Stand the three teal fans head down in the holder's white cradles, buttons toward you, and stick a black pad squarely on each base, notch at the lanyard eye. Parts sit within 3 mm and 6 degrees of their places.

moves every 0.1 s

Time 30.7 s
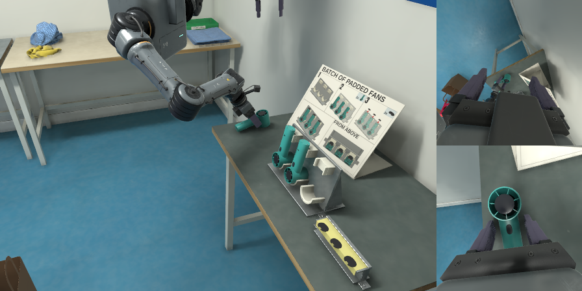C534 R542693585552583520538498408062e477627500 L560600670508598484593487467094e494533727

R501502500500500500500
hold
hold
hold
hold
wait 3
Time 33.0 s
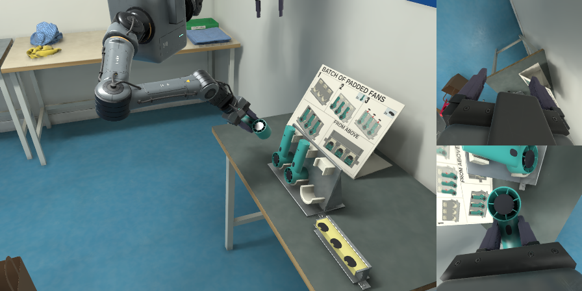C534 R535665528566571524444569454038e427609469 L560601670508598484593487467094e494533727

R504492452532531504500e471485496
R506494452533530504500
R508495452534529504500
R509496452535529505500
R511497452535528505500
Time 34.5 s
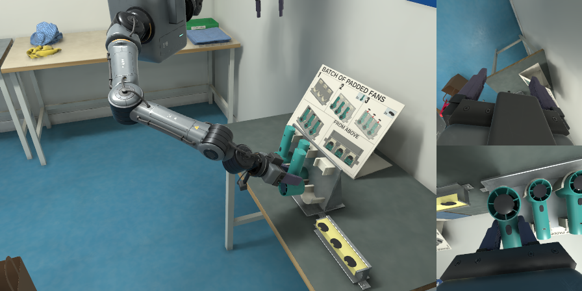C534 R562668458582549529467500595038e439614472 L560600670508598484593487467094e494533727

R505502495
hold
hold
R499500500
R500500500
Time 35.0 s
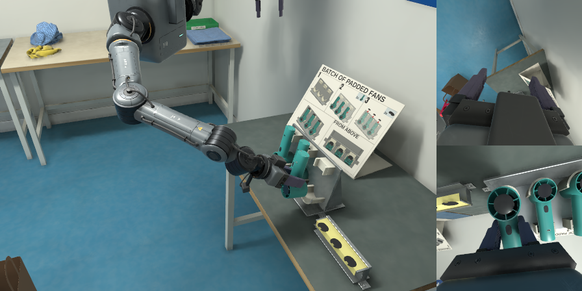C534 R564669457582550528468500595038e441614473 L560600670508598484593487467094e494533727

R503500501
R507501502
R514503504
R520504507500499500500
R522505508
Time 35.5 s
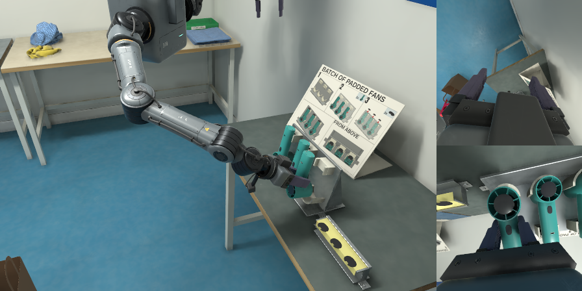C534 R569670459582550529467500594038e448615475 L560600670508598484593487467094e494533727

R522505507
R518507505
R515507504
R510508503
R506509502
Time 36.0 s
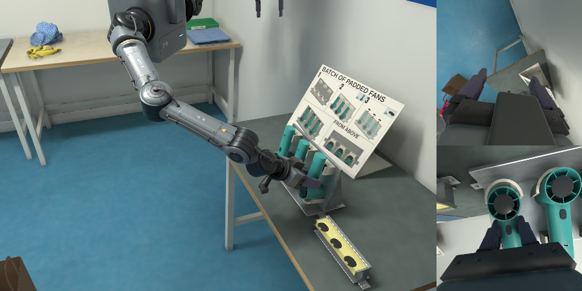C534 R578674462582550529467500594038e459616480 L560600670508598484593487467094e494533727

R502508501
R500506500500500499524
R501504500
R501502501
hold
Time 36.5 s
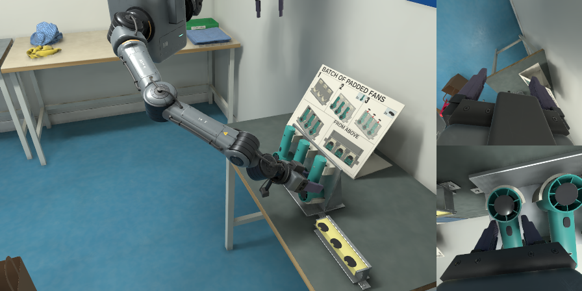C534 R579677462582549529467500594058e461617482 L560600670508598484593487467094e494533727

hold
hold
hold
hold
R495497498
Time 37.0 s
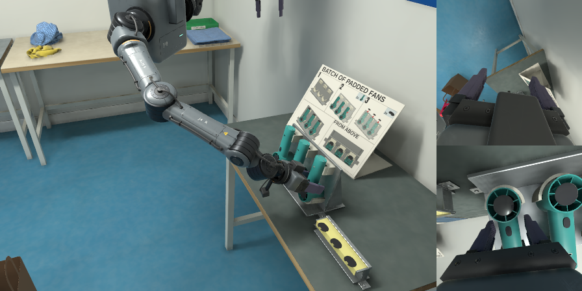C534 R579677462582549529467500594062e460617482 L560600670508598484593487467094e494533727

R489493496
R478488492499500500500
R472484491496497499500e464491482
R476486492482489494500
R485491494467480489500
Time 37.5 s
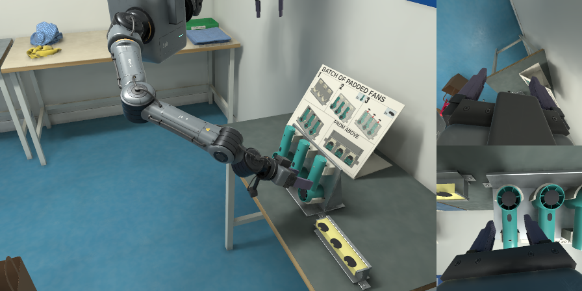C534 R567670458582550528457521588062e446614474 L560601670508598484593487467094e494533727

R491493497461476487500
R493494498459475486500
R491495497459475486500
R491495497459475486500
R492495497459475486500
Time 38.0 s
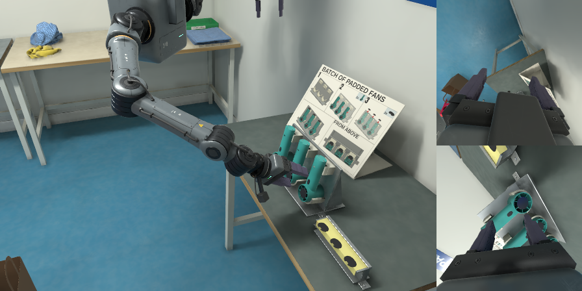C534 R563667456582549529445581518062e441607470 L560600670508598484593487467094e494533727

R492495497459475486500
R492495497459476486500
R492495497460476487500
R492495498465479489500
R493495498471483490484
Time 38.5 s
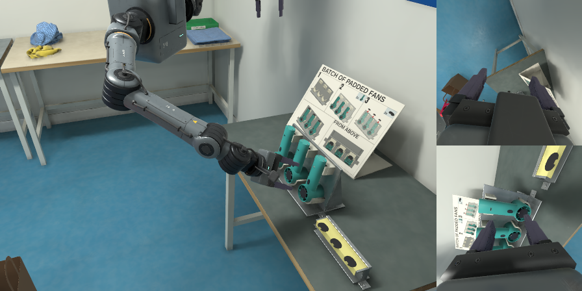C534 R558665455582550529476575439062e437601468 L560600670508598484593487467094e494533727

R493496497481488493500
R495497498490493496500
R497498499
R499499500499500500500
hold
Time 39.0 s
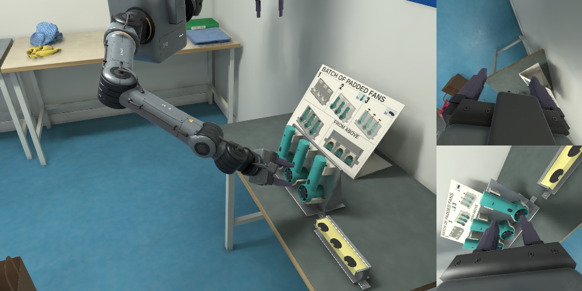C534 R556663454582549529486567427046e434599467 L560600670508598484593487467094e494533727

hold
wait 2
R499501499
R494503496499500500500
R484507489498501501500
R472511482497501503500
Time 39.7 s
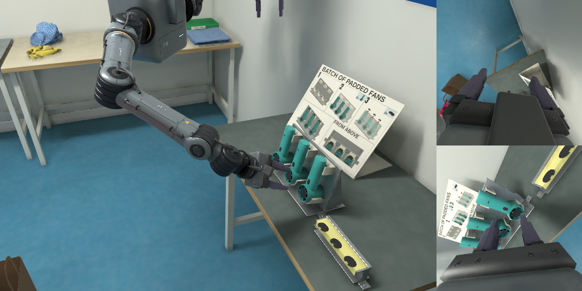C534 R552666451582551527484565426046e432599467 L560600670508598484593487467094e494533727

R460515475496502504500
R449518470495502504500
R437519467494502505500
R427517464493503507500
R419515463492503508500
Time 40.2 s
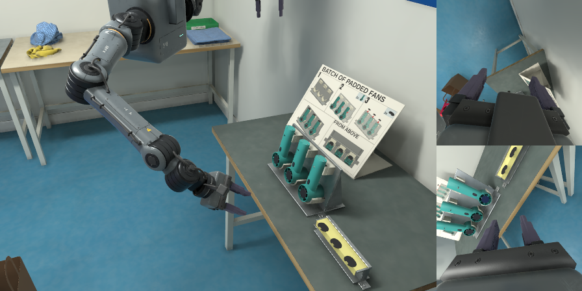C534 R518675432577562516474554420046e415595466 L560600670508598484593487467094e494533727

R412511464491502508500
R407506466491501509500
R404500469490501511500
R404493472490500512500e459471515
R407487477490500512500e467465516
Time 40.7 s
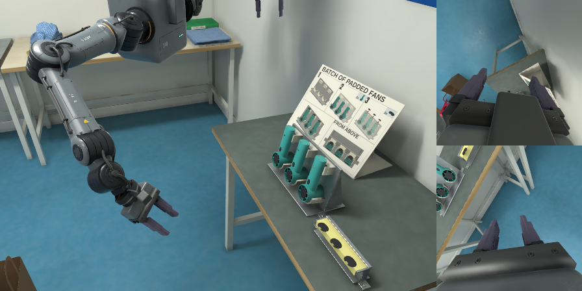C534 R466675414564577502464531412046e390584472 L560600670508598484593487467094e494533727

R410481480490500512500
R417476484491499511500
R426474489492499511500
R438473492493498511500
R448474495494498510500
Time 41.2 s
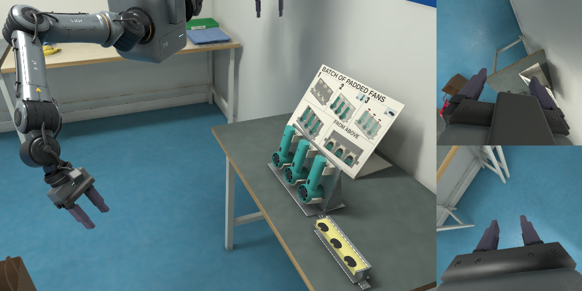C534 R425661407546588489462508408046e376564482 L560600670508598484593487467094e494533727

R458477497495499508500
R468481498496499506500
R480487499498499504500
R490493499499500502500
hold
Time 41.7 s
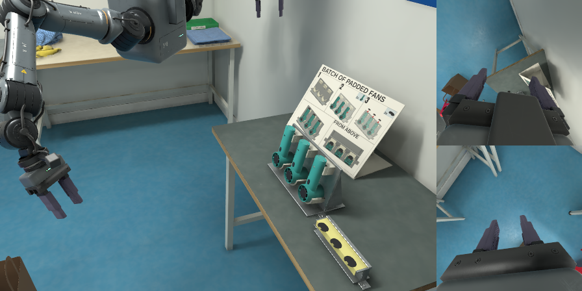C534 R412654406540590484463500407046e374555487 L560600670508598484593487467094e494533727

R499500500
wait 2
B500500501
B501498508
B503496519
B505494531
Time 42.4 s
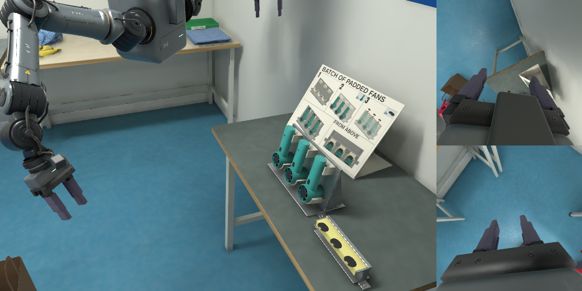C534 R418654404540591485465500406046e377555485 L558600672508598484594487469094e491533727

B507492542
B508490552
B510488561
B511487567
B512486571
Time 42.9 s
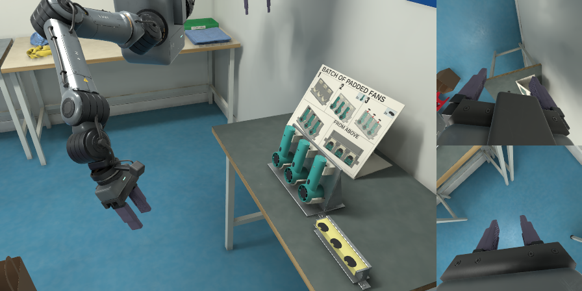C534 R465654398542590494485500401046e408555468 L546600690511598486599487490094e468533730

B512486574
B512486576
B512486574
B512486571
B511487567
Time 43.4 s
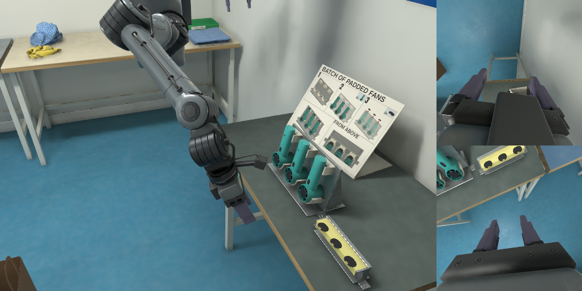C534 R528654406542591506514500401046e454555457 L523600708515598490597487518094e438533725

B510489561
B508490552
B507492542
B505494532
B503496520
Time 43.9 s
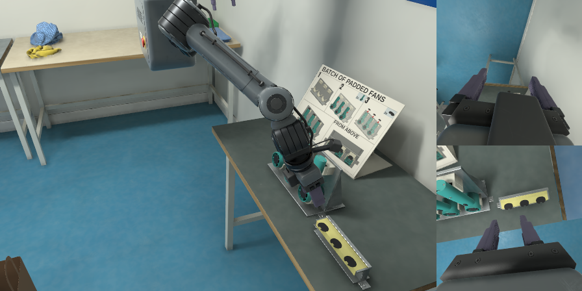C534 R567654421540591514532500405046e485555457 L506600717517598493592487536094e419533717

B501498508
hold
hold
hold
hold
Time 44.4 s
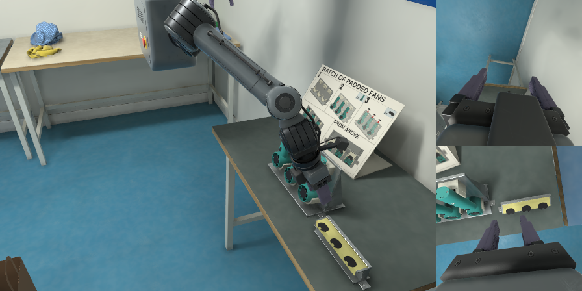C534 R570654422540591514534500406046e487555457 L505600717517598493592487537094e418533716

R500501500 L500502500
R500507500e500507500 L500507500e500507500
R500514500e500515500 L500514500e500514500
R500520500e500520500 L500520500e500520500
R500525500e501522499 L500525500e500523502
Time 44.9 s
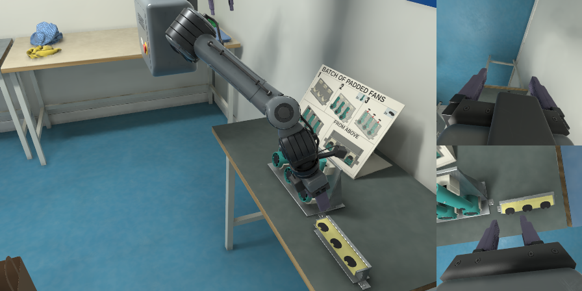C534 R570661422540591514534500406046e487561457 L505608717517598493592487537094e418539717

R500525500e501522499 L500525500e500522502
R500520500e500520500 L500520500e500520500
R500520500e500520500 L500520500e500520499
R500521500e500521500 L500520500e500521500
R500520500e500520500 L500519500e500520500
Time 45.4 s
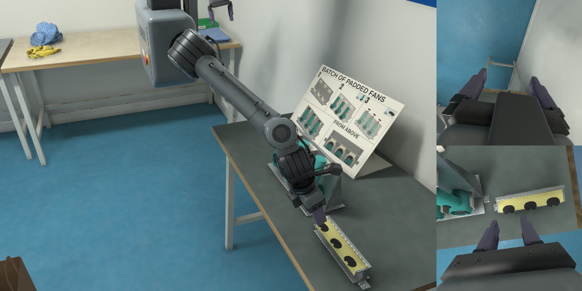C534 R570674422540591514534500406046e487573457 L505620717517598493592487537094e418551717

R500518500e500519500 L500519500e500519499
R500517500e500519500 L500518500e500519499
R500514500e499518501 L500514500e500518498
R500508500e499511501 L500507500e500510498
R500502500
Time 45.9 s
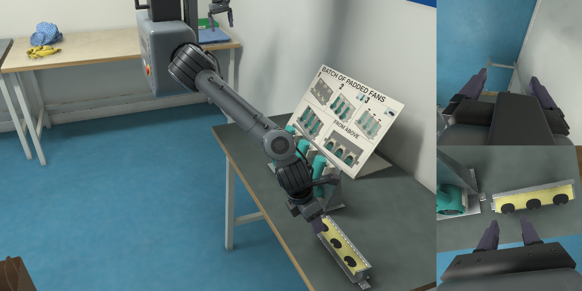C534 R570680422540590514534500406046e487582457 L505627717517598493592487537094e418560716

hold
hold
hold
R501504500
R502508501
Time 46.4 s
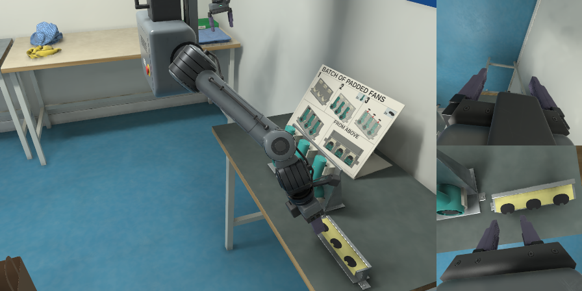C534 R570681422540591514534500406046e487582457 L505627717517598493592487537094e418560716

R503513501
R504517502500501500500
R506516503
R507512502
R506507502
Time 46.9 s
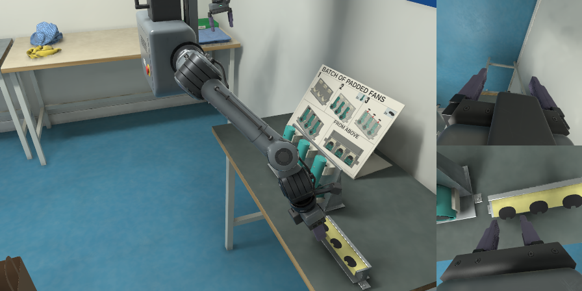C534 R573689423540591514533500406046e490587456 L505627717517598493592487537094e418560716

R505503502
R503501501
hold
hold
R501500501500500500482
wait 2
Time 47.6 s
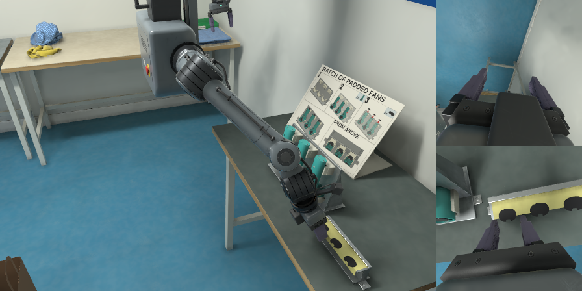C534 R574689424540591514533501406041e491587456 L505627717517598493592487537094e418560716

hold
hold
R502501500499500500496
hold
hold
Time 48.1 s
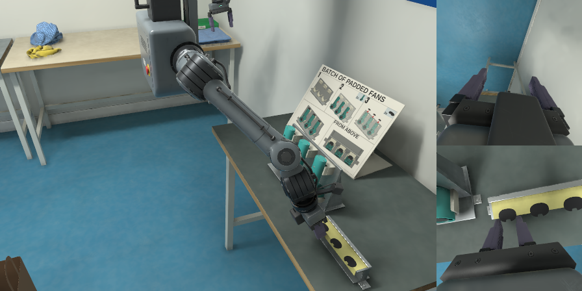C534 R574689424539591514533500406031e492587456 L505627717517598493592487537094e418560716

R500496501
R499490501
R497482503
R494475506
R490467512500500503500
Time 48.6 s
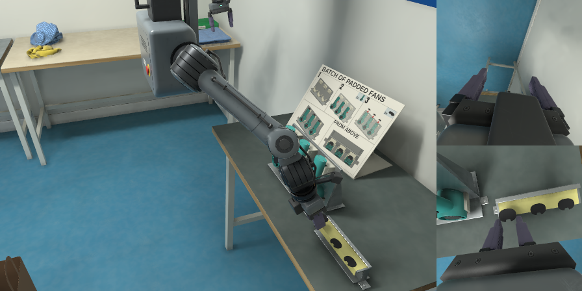C534 R572680426539591513533500406031e488582457 L505627717517598493592487537094e418560716

R487462518499500506500
R485459524497500511500
R484458528495500515500e502461522
R487459533495499517500
R493463537496499517500
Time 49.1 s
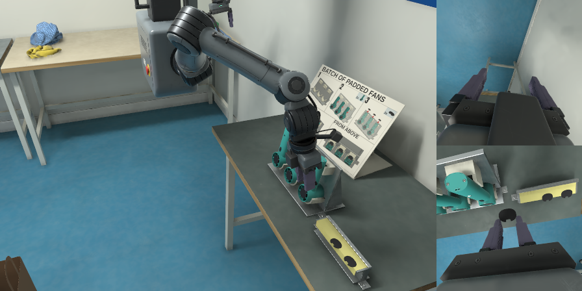C534 R564657441517598506533500406031e486562468 L505627717516598493592487537094e418560716

R502471538496500514500
R510478538497500511500e522486516
R514486533498500507500e518498505
R516493525
R513498516
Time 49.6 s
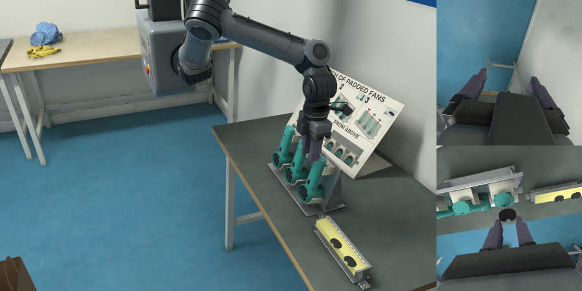C534 R570648458503600501533500406031e496555475 L505627717517598493592487537094e418560716

R509501508
R504501503
R501501501
hold
hold
R502501500
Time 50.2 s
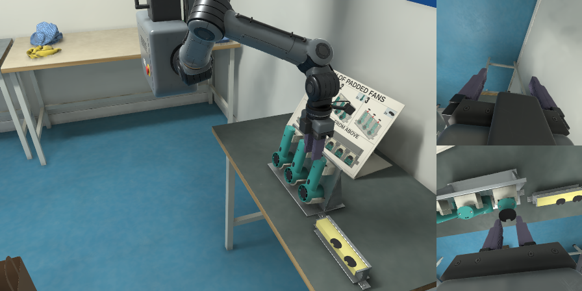C534 R572649460503600501533500406031e498555475 L505627717517598493592487537094e418560716

R504502501
R507505502501500500500
R508507503
R507508503
R504508501500500499500
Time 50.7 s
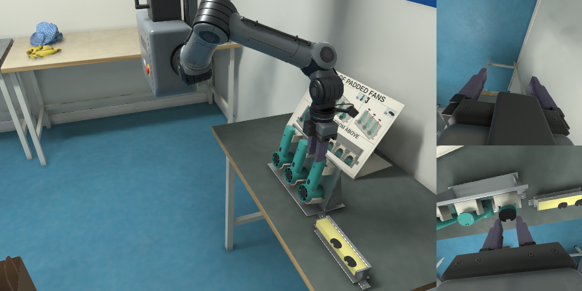C534 R575652461503600502533501406031e501557475 L505627717517598493592487537094e418560716

R501506500
R500504500500500500510
hold
hold
hold
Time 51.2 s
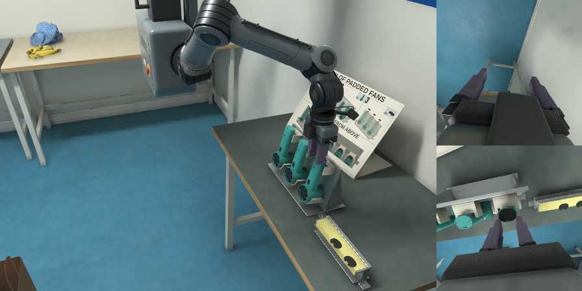C534 R575653461504600502533501406038e501558474 L505627717517598493592487537094e418560716

hold
hold
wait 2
R502498501499500504500
R505496502497500509480
R511496503496500511500
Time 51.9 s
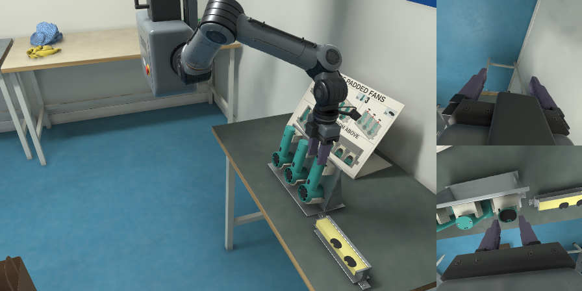C534 R576653461497600500533501406041e507557477 L505627717516598493592487537094e418560716

R514498505496500511500
R509500504498500507500
hold
hold
R499500499500500500486
